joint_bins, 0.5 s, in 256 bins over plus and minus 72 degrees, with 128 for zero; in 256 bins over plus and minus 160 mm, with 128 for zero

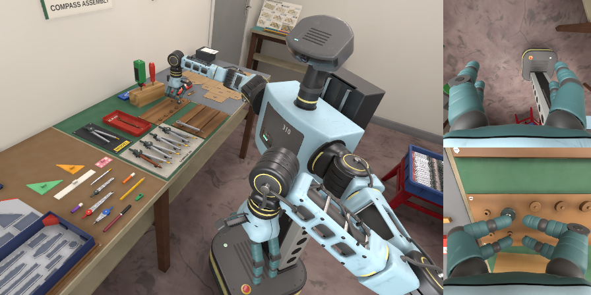R joints -39 66 57 73 69 -99 -78, 252 -695 29, 0 2 -100, 76 65 2, 13, tips 19 -14 109, 19 15 109, -19 15 109, -19 -15 109. L joints 91 72 -62 121 106 -114 142, 369 289 224, 1 0 -100, 0 -100 0, 112, tips 19 66 131, 19 -66 131, -19 -66 131, -19 66 131. Torso joints 615. Base. Camera 597 520 731, -37 -69 -62, -91 39 11

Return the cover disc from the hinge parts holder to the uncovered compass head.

129 129 125 124 129 131 125 31 128 128 128 128 128 128 128 128 128 128 128 128 128 128 128 128 128 128 128 255 128 128 128 128 128 128 128 128 128 128 128 128 128 128 128 128
